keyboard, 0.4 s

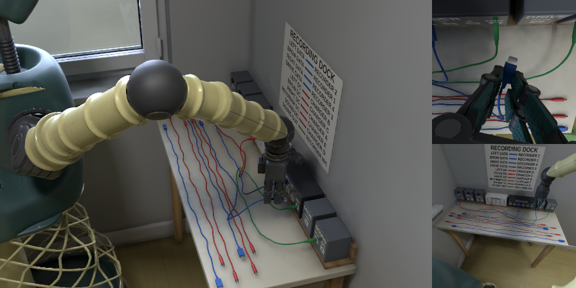R 166 1018 1149, 0 100 0, -5 0 -100, 15. Base. Camera 1904, 0 59 81, 100 0 0

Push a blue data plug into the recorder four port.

> d6 f23 w40 q13 x14
